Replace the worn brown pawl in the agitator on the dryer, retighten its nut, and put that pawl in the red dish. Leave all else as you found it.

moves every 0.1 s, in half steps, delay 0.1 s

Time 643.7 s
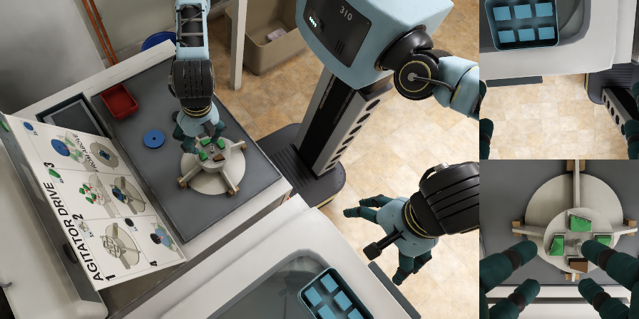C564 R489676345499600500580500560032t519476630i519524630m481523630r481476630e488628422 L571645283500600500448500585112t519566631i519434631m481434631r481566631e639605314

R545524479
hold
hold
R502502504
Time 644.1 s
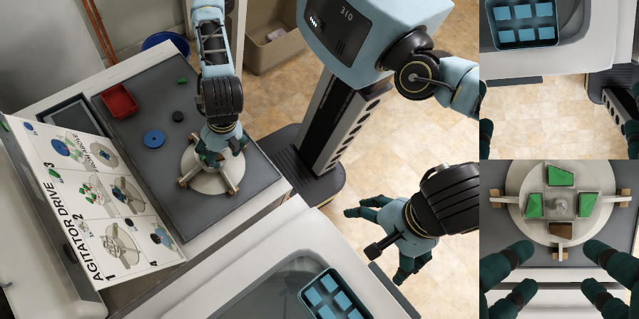C564 R500680340499600500580500560038t519473631i519527631m481527631r481473631e493630416 L571645283500600500448500585112t519566631i519434631m481434631r481566631e639605314

hold
hold
R502516504
R500534504500502500500
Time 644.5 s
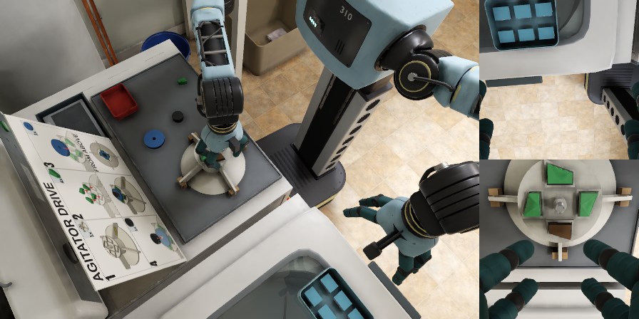C564 R500680340500600500580500560038t519473631i519527631m481527631r481473631e493630416 L571645283500600500448500585112t519566631i519434631m481434631r481566631e639605314

R500552504
R500560504
R502554504
R502540504t500506500i500494500m500495500r500506500
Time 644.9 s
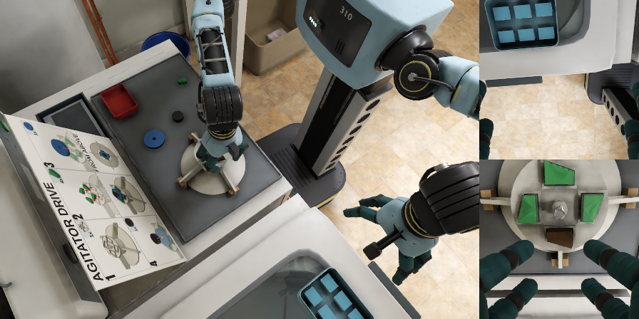C564 R500687340500600500580500559038t519473631i519527631m481527631r481473631e493634416 L571645283500600500448500585112t519566631i519434631m481434631r481566631e639605314

R502524504t500512500i500488500m500489500r500512500
R500512504t500512500i500488500m500489500r500512500
Rt500502499i500496499m500497499r500503499
R500502504t500505497i500491496m500492497r500508497
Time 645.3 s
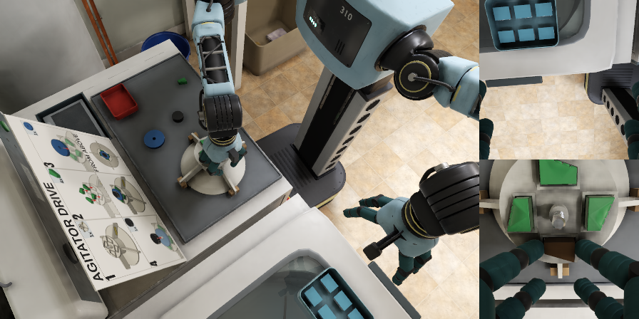C564 R500692340500600500580500559021t519482632i519519632m481519631r481482631e493636417 L571645283500600500448500585112t519566631i519434631m481434631r481566631e639605314

Rt500510495i500484493m500487494r500513494e502496499
R499498503t500513495i500481492m500484493r500516493
R500486504t500512496i500482493m500489496r500511495
R502474504i500481493
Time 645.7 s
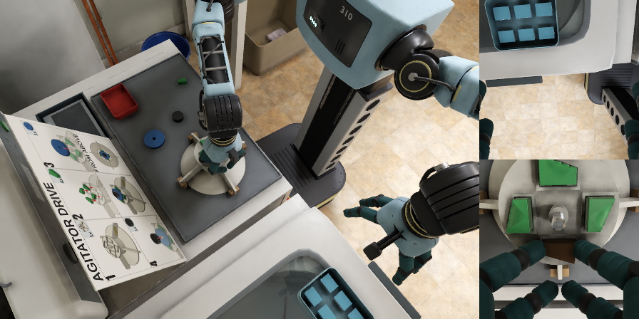C564 R500693340500600500580500559018t519483630i519518630m481507626r481494626e493636417 L571645283500600500448500585112t519566631i519434631m481434631r481566631e639605314

R502464504
R502464504
R502474504
hold
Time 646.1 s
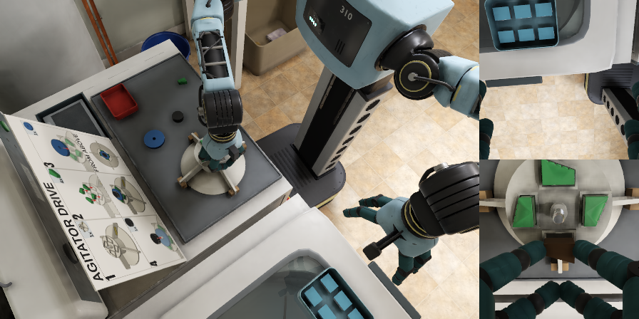C564 R500688340500600500580500559018t519483630i519518631m481507626r481494626e493634417 L571645283500600500448500585112t519566631i519434631m481434631r481566631e639605314

hold
hold
hold
R493474508500504500500
R483452516500510500500
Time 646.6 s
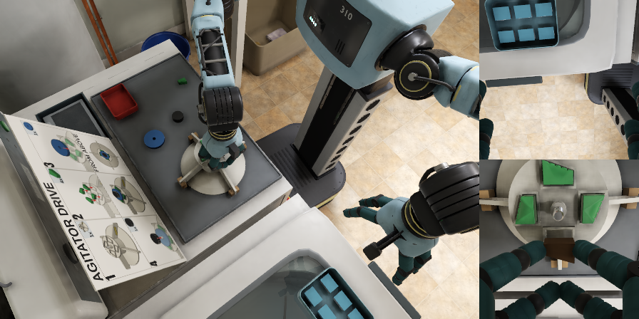C564 R500687340500600500580500559018t519483630i519518631m481506626r481494626e493633417 L571645283500600500448500585112t519566631i519434631m481434631r481566631e639605314

R458440536500526500500
R432446556499540498500e457474552
R408462571499552498500e448480565
R397480579500560500500
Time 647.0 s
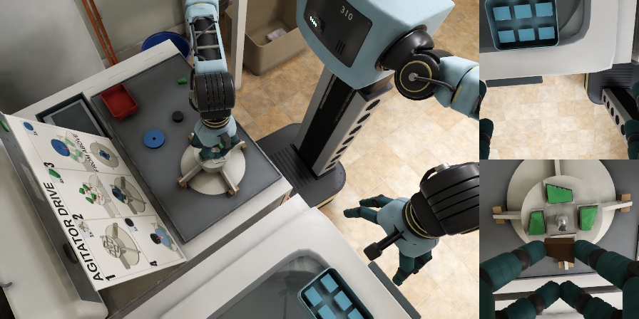C564 R493678345500600499589501547018t519483630i519518631m481506626r481494626e487629424 L571645283500600500448500585112t519566631i519434631m481434631r481566631e639605314

R394494582502562499500
R394502582502564499500
R396508581502562499500
R396512581500562500500
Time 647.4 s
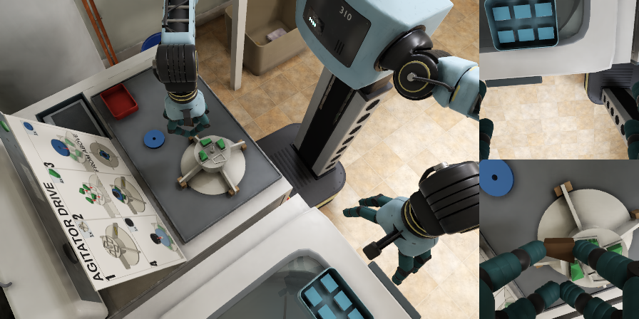C564 R477677356500600499598500518018t519483630i519518631m481506626r481494626e481629433 L571645283500600500448500585112t519566631i519434631m481434631r481566631e639605314

R396518581500562500500e473508566
R396524581500562500500e479504563
R398530581501560502500e482510552
R398532581501560502500e486514546
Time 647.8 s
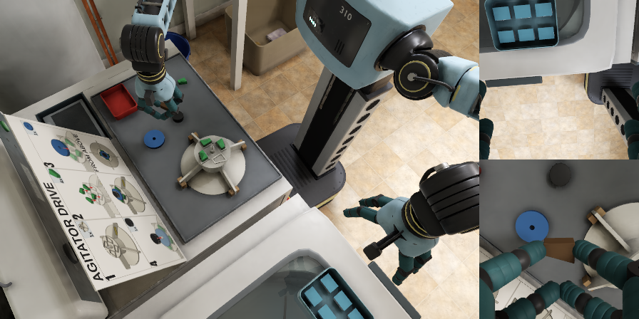C564 R460679369500600499598499482018t519483630i519518631m481506626r481494626e476630445 L571645283500600500448500585112t519566631i519434631m481434631r481566631e639605314

R398532581501560502500e488518542
R398534581500560500500e492516536
R398534581500560500500e494514528
R399536578500560500500e496510518
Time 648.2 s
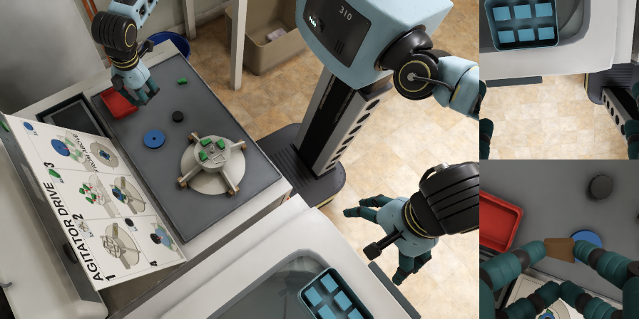C564 R441686383500600499584499446018t519483630i519518631m481506626r481494626e473633454 L571645283500600500448500585112t519566631i519434631m481434631r481566631e639605314

R404540575501556502500
R412546569501552502500
R438550550501536502500
R466548529501520502500
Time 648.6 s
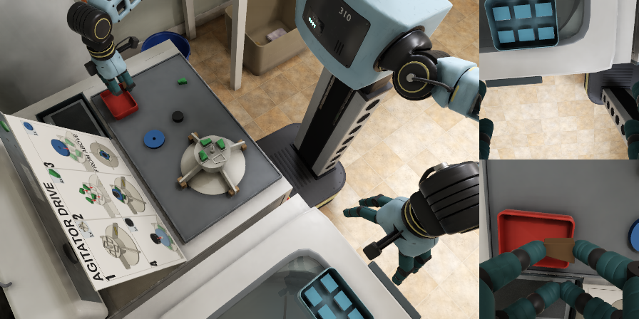C564 R425693395501600500563499423018t519483630i519518631m481506626r481494626e473636455 L571645283500600500448500585112t519566631i519434631m481434631r481566631e639606314

R489534513
hold
R503506501
hold
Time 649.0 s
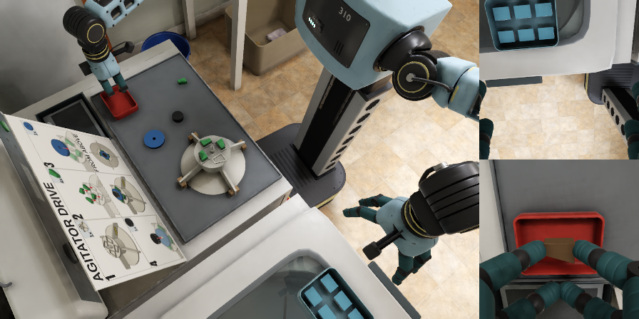C564 R422698397500600500559500419018t519483630i519518631m481506626r481494626e473638455 L571645283500600500448500585112t519566631i519434631m481434631r481566631e639606314

hold
hold
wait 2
Rt500511497i500480492r500506498
hold
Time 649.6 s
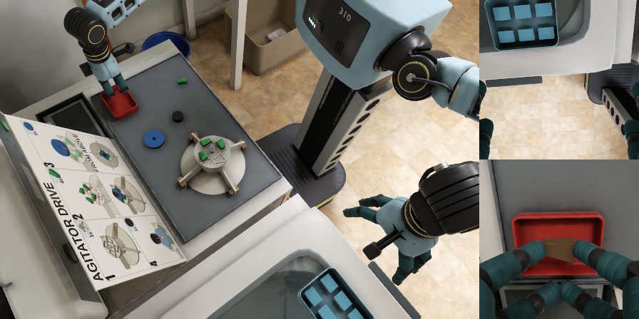C564 R422698397500600500559500419018t519483630i519518631m481506626r481494626e473638455 L571645283500600500448500585112t519566631i519434631m481434631r481566631e639606314

hold
hold
R501520502
R499540503500498500500
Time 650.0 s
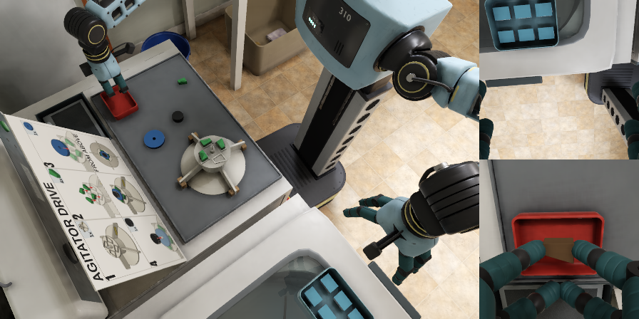C564 R422698397500600500559500419018t519483631i519517631m481507627r481494627e473638455 L571645283500600500448500585112t519566631i519434631m481434631r481566631e639606314

R500562504
R500570504
R502562504
R502546504498500501500t500509497i500486494m500496498r500504498
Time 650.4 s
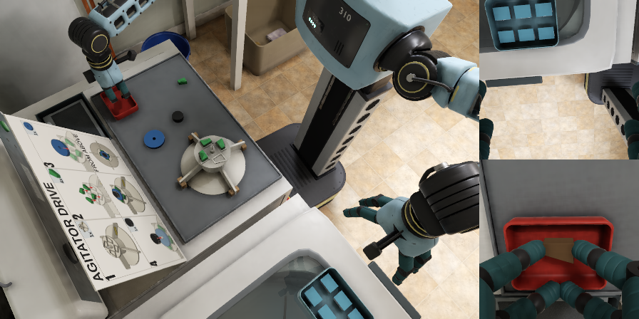C564 R422706397500600500560500420018t519482631i519517631m481507627r481494627e474642453 L571645283500600500448500585112t519566631i519434631m481434631r481566631e639606314

R502526504t500503499i500495498m500499499r500501499
R503514501t500499500i500501500m500501500r500499500
Rt500497500i500503500m500503500r500497500
Rt500495500i500504500m500505500r500495500
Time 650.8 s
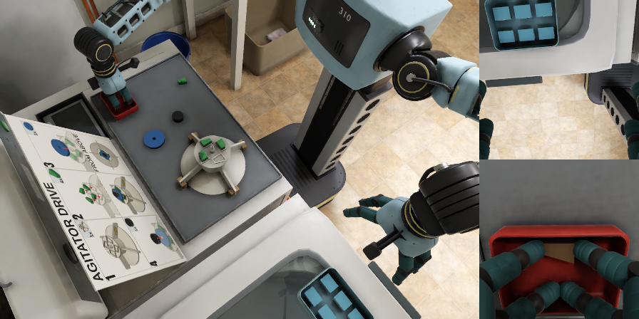C564 R422713397500600500560500420020t519482631i519519631m481508627r481493627e474645452 L571645283500600500448500585112t519566631i519434631m481434631r481566631e639606314

Rt500492500i500507500m500511503r500487503
R502500504t500496500i500505500m500513503r500486503
Rm500511503r500488503
Rm500507502
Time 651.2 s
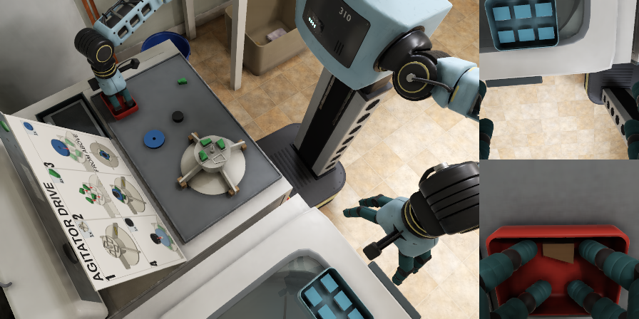C564 R422713397500600500560500420033t519475631i519524631m481517629r481483629e474645452 L571645283500600500448500585112t519566631i519434631m481434631r481566631e639606314

Rm500504501r500496501
R502494504t500498501i500502501m500505501r500495501
R505472504500496500500t500497500i500502500
R513448507500490500500
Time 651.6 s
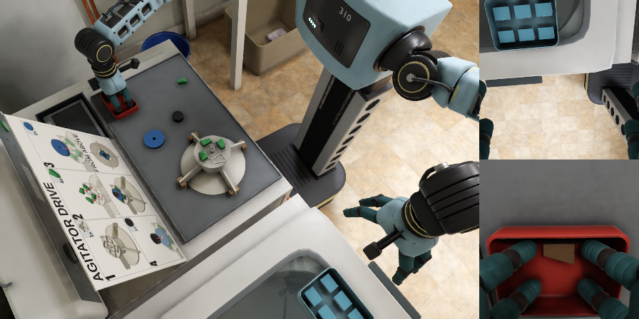C564 R422713397500600500560500420034t519475631i519526631m481524631r481476631e474645452 L571645283500600500448500585112t519566631i519434631m481434631r481566631e639606314

R533430516500470500500t500499500e488466551
R559428526500450500500e488462576
R578444533500432500500
R589466537499422498500
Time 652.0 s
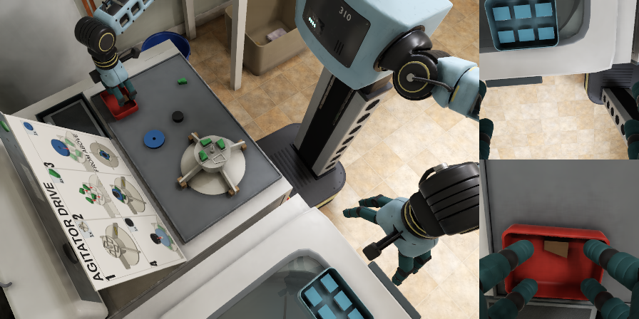C564 R426704399499600500570500428038t519472631i519527631m481527631r481473631e473640460 L571645283500600500448500585112t519566631i519434631m481434631r481566631e639605314

R592482538501418497500
R593490539501416497500
R595494539501414497500
R595494539501414497500
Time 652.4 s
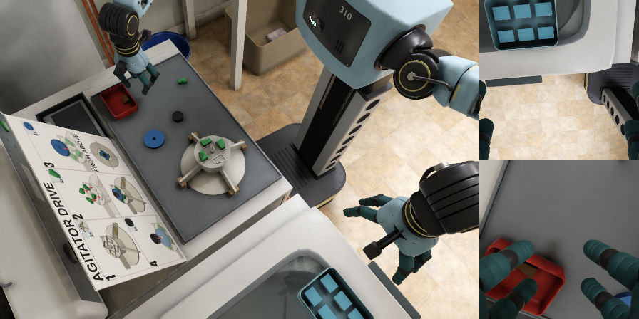C564 R440699404499600499594501466038t519472631i519527631m481527631r481473631e473638474 L571645283500600500448500585112t519566631i519434631m481434631r481566631e639605314

R595494539501416497500
R595494539502416499500e513490550
R592496538502418499500
R587498536502422499500
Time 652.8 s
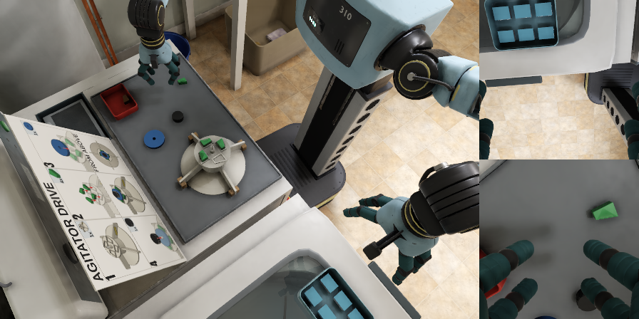C564 R457698411499600499598501519038t519472631i519527631m481527631r481473631e476637487 L571645283500600500448500585112t519566631i519434631m481434631r481566631e639605314

R568508527501438497500
R546516519501458497500
R526516511501478497500
R512510505
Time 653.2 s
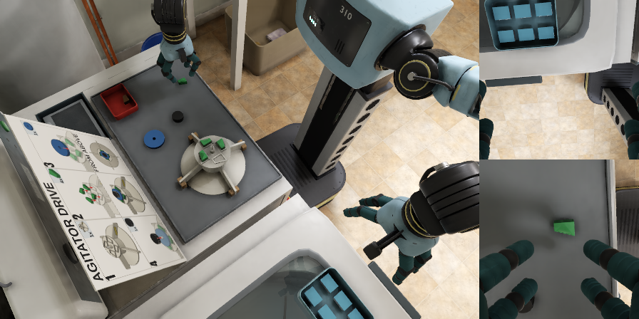C564 R468699415499600499587501550038t519472631i519527631m481527631r481473631e477638491 L571645283500600500448500585112t519566631i519434631m481434631r481566631e639605314

hold
hold
hold
R499518503
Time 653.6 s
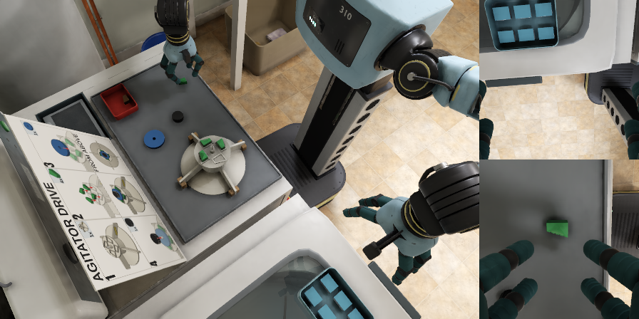C564 R469700415500600500586500552038t519472631i519527631m481527631r481473631e477638491 L571645283500600500448500585112t519566631i519434631m481434631r481566631e639605314

R497536504500498500500
R496556502
R497566504
R499558503
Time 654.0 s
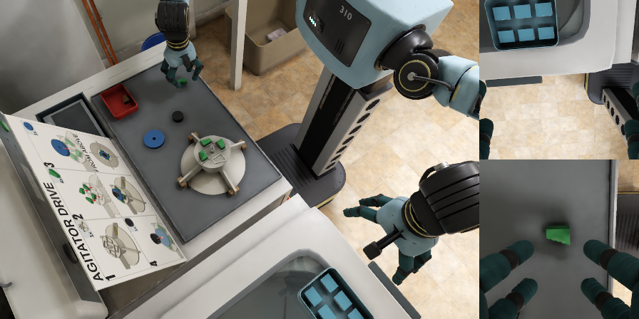C564 R468706415500600500585500552038t519472631i519527631m481527631r481473631e477639491 L571645283500600500448500585112t519566631i519434631m481434631r481566631e639605314

R499544503t500506500i500495500m500494500r500506500
R501526502t500512500i500489500m500488500r500512500
Rt500512500i500489500m500488500r500512500
R501504502t500503499i500497499m500497499r500504499
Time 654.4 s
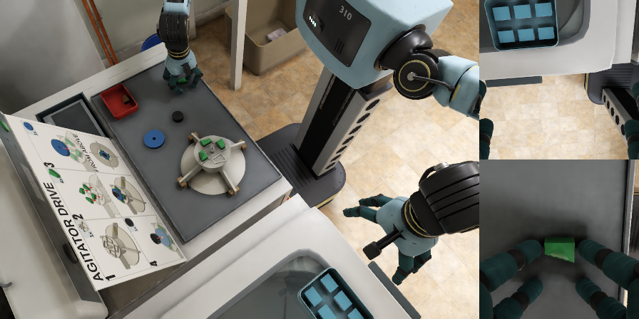C564 R468713415500600500585500553024t519481631i519521631m481520631r481480631e477642490 L571645283500600500448500585112t519566631i519434631m481434631r481566631e639605314

Rt500505498i500491497m500492497r500509497
Rt500510496i500484494m500486494r500514494
R501498502t500512495i500481493m500483493r500517493
R501486502m500488495r500511495
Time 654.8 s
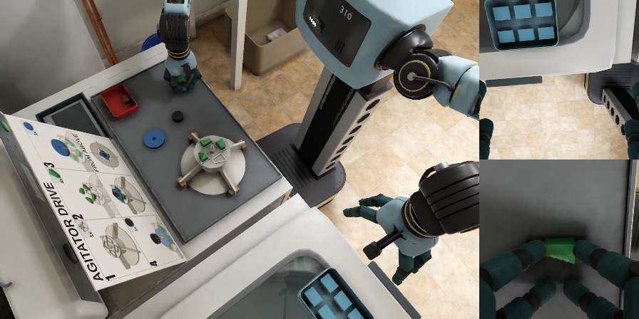C564 R468714415500600500585500553019t519483631i519518630m481508627r481492628e477643490 L571645283500600500448500585112t519566631i519434631m481434631r481566631e639605314

R501474502t500513496i500480493m500492497r500508497
R501466502
R502466504
R502474504
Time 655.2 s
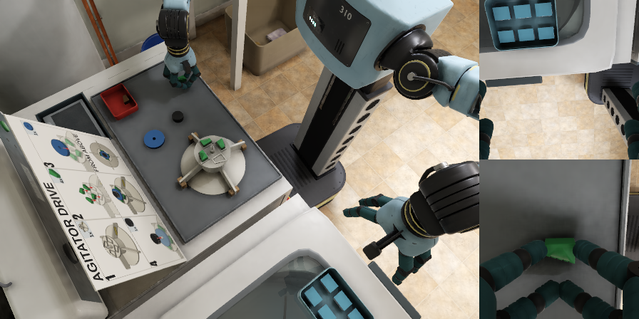C564 R468710415500600500585500552018t519484631i519518631m481506627r481494627e477642490 L571645283500600500448500585112t519566631i519434631m481434631r481566631e639605314

hold
hold
hold
hold
R504472498
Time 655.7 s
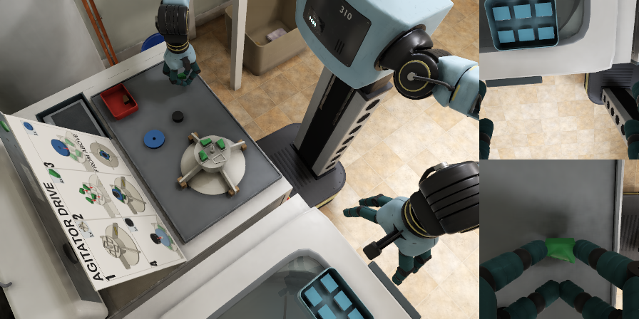C564 R468708415500600500585500553018t519484631i519518631m481506627r481494627e477641491 L571645283500600500448500585112t519566631i519434631m481434631r481566631e639605314

R506444490500498500500e495474494
R515416472e489468479
R524404451
R534410426500496500500
